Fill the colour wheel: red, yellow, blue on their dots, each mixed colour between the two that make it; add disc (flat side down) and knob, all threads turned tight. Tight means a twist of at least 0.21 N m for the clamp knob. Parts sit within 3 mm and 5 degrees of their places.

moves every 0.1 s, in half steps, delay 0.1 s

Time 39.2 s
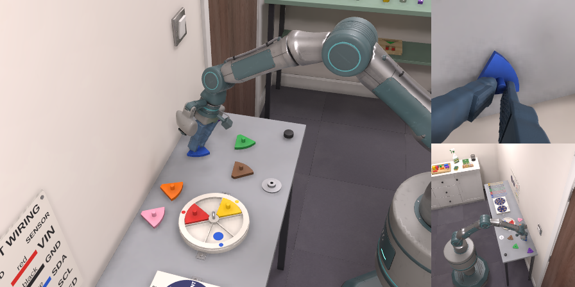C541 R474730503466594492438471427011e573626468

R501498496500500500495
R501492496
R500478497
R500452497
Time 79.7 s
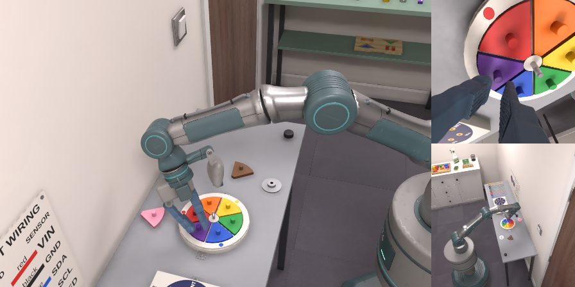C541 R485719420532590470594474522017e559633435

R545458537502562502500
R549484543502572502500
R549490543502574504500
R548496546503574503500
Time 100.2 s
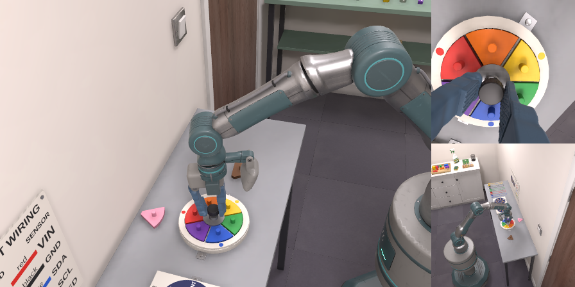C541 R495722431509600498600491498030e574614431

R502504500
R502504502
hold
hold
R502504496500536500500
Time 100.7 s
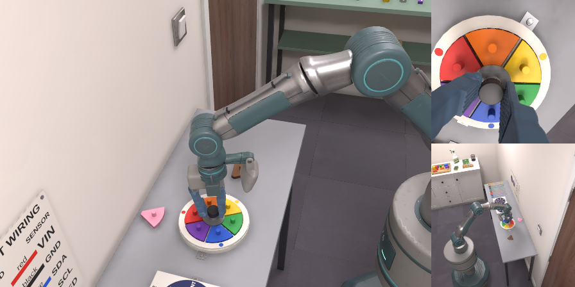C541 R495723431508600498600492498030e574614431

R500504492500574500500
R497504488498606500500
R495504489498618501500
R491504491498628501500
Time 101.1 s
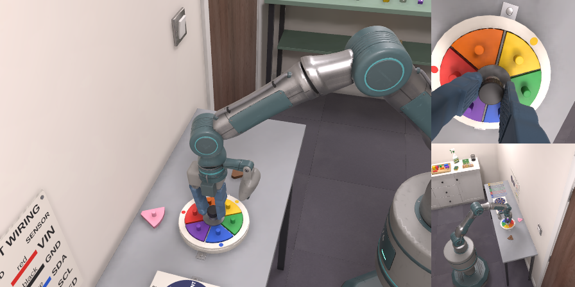C541 R494723429506600494585492448030e575613432

R490504493497630500500
R488504495497630500500
R487504500497630501500
R489504503496630501500
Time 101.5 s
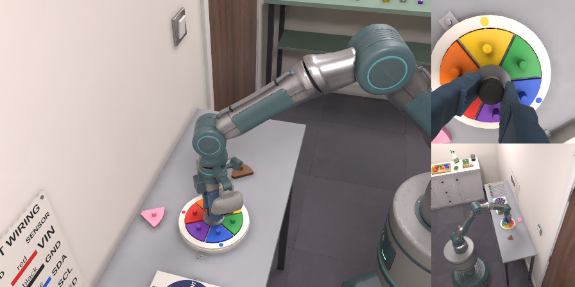C541 R491723427499600492514493401030e576612431

R488504508496630500500
R490504510496630501500
R493504514496630502500
R496504515497630502500
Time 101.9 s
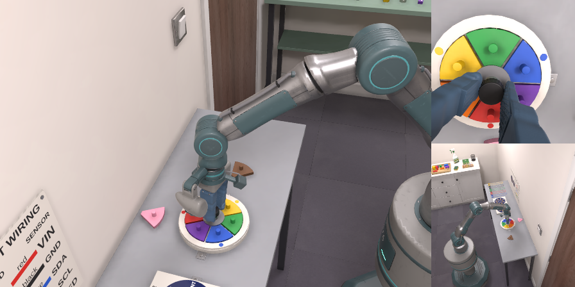C541 R488723428494600496432493427030e576612431

R499504517497630503500
R504504518498630504500
R508504519497630503500
R511504516498630504500
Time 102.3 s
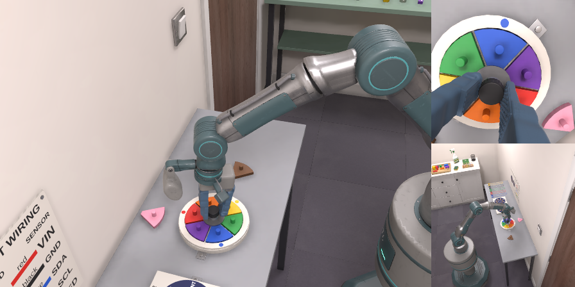C541 R487723431493600503401493508030e576612430

R513504516500626502500
R514504511503606501500
R513504508503586500500
R514504505503574500500
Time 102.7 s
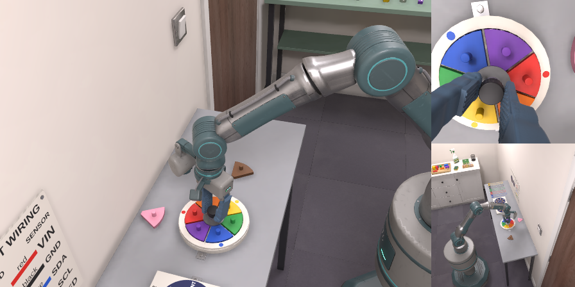C541 R488723434496600507431492572030e575613430

R514504505502566501500
R511504501500542500500
R508504501501518498500
hold
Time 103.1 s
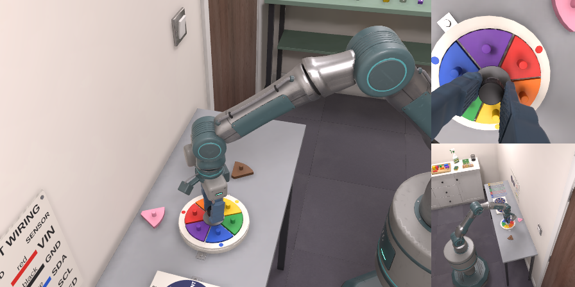C541 R489723435498600508468492594030e575613430

hold
R502498501500500500500
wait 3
R502498501500500500510
hold
hold
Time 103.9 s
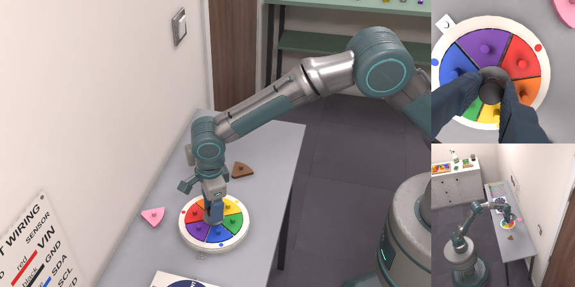C541 R489723435499600508468492595033e575613430

hold
R503498499500498500500
R500502500494482498500
R497506501486460497500
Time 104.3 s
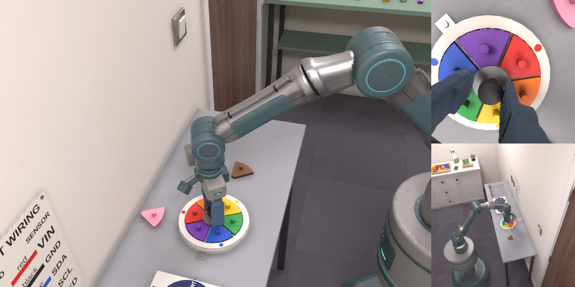C541 R489723435499600508467492594040e575613430

R493508497487426495500
R490502493493394497500
R490498486498376499500
R493496484500372500500
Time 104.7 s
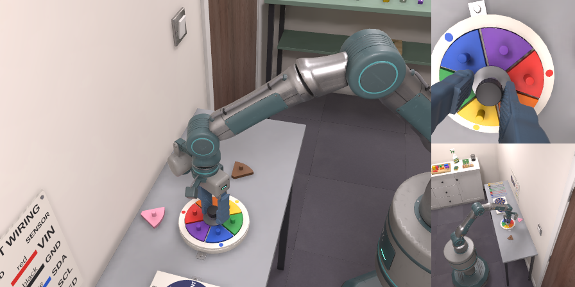C541 R487725433500600500415500553040e572616432

R498498482501372502500
R502498480501372502500
R506496479500372500500
R508496481500372500500
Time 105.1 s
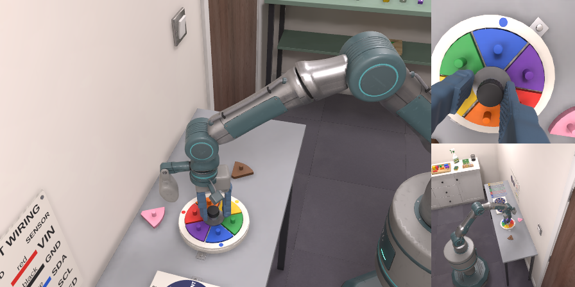C541 R487725430500600500402500478040e572616431

R512498485500372500500
R516498489500372500500
R520498491500372500500
R521498496500372500500
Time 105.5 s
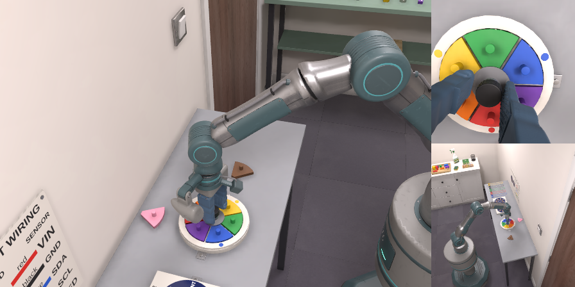C541 R489724427500600500456500410040e573615429

R523498500502372499500
R521496504502372500500
R519496508502372500500
R517498512500372500500
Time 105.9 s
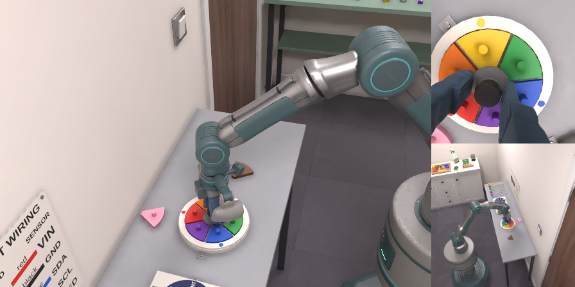C541 R493724427500600500542500409040e576612429

R516498517500372500500
R513496518500372500500
R509496521503372501500
R503498520503372501500
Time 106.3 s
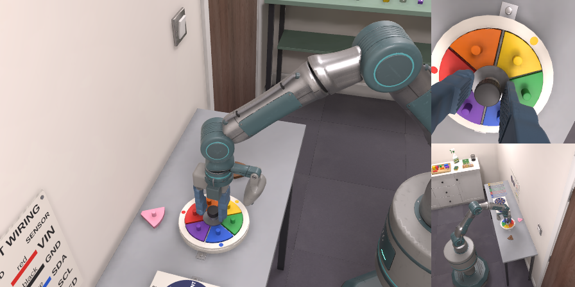C541 R495724431500600500599500487040e578610431

R499498520502372500500
R494498520502374500500
R491498516502374501500
R490498513502378501500
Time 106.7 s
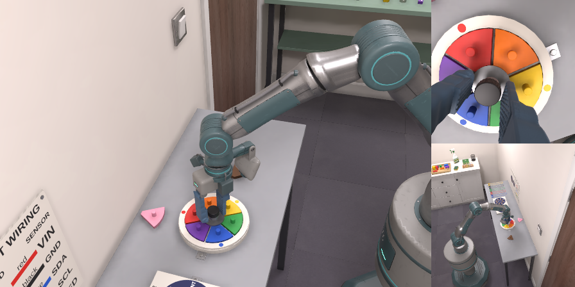C541 R494725434500600500573500568040e577611432

R490498507503406500500
R491496501501440502460
R496498497500472500500
R499498498500490500500
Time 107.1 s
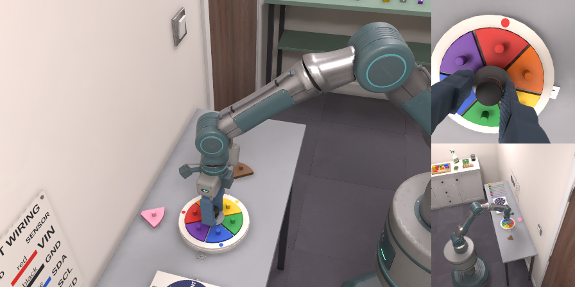C541 R492724435500600500533500594040e576612433

R502498499
hold
hold
R503496503500504500500
R507496502500530500500
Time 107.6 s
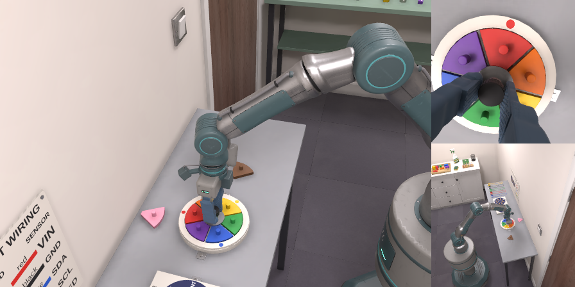C541 R492725434500600500531500595029e576613432

R510496499500564500500
R513498495498598501500
R514498492498618501500
R512496490497626500500
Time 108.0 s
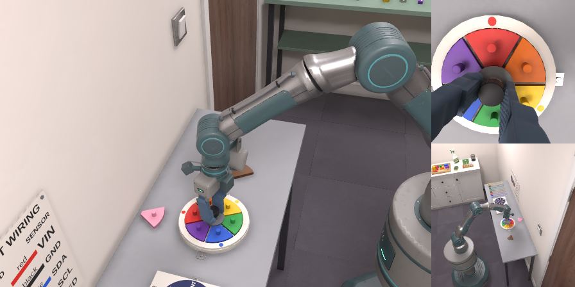C541 R493725434500600500564500576029e577612432

R510496487498628499500
R507496485498630499500
R503496486498630500500
R500496486496630500500
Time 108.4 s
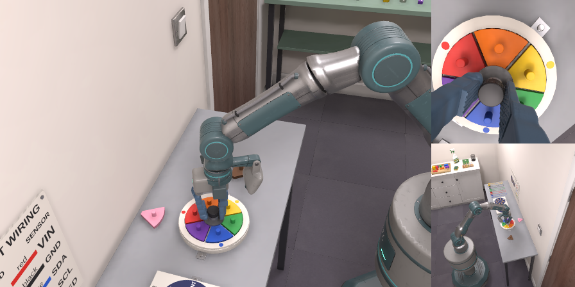C541 R494725430500600501599501488029e577611430

R497496488496630499500
R495496489496630500500
R494496492497630500500
R491496495496630499500
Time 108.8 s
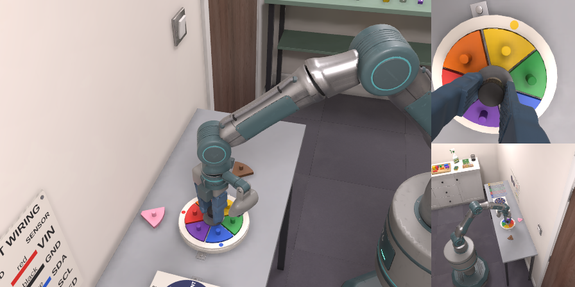C541 R492725428500600501553501415029e576612429

R490496498496630500500
R489496502496630501500
R490496504496630502500
R492496508497630503500
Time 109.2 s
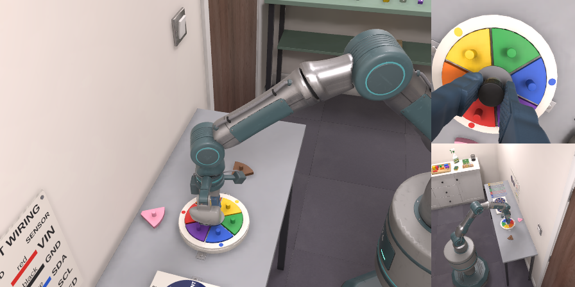C541 R490725428501600502478502402029e574614429

R492496511495630504500
R496496514495630504500
R499496514496630505500
R501496516498630504500
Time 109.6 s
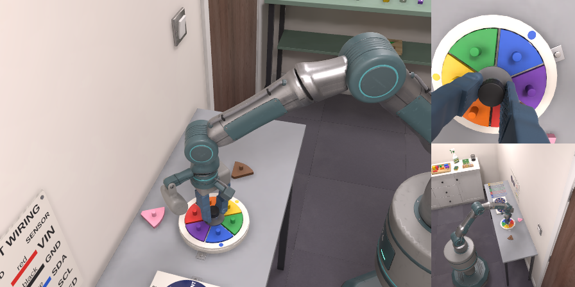C541 R487725430502600501410502456029e572616430

R505496515501630504500
R508496516500630504500
R511496514500628502500
R512496512501608502500
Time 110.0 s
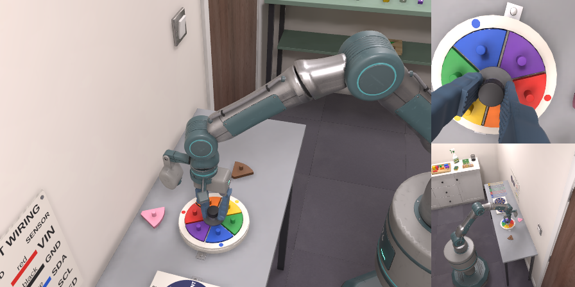C541 R488725433501600499415501552029e573615432

R512496509503582500500
R510496507503564500500
R509496504503558499500
R507496504502542501500
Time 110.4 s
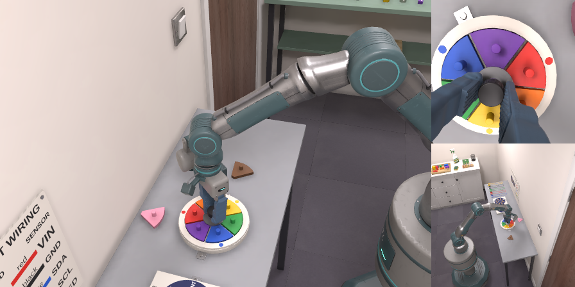C541 R489725434500600499452501588029e574614433

hold
hold
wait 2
R503496503502500501510
hold
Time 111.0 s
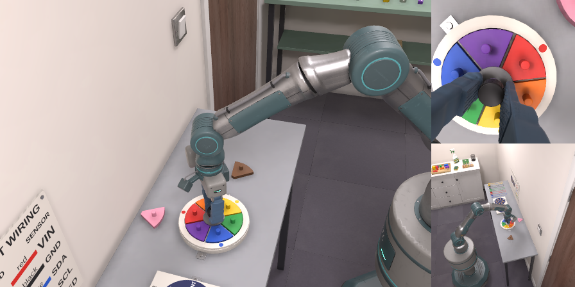C541 R490725435500600499469501595029e574614433

hold
hold
R501498498
R498498499500482500500
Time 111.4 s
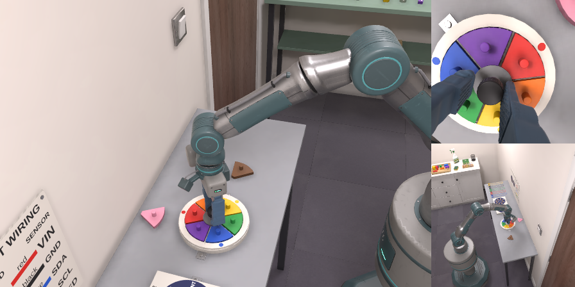C541 R490725435500600500469500595039e574614433

R495498503500458500500
R490498498500424500500
R488498492502394501500
R490498486502378501500
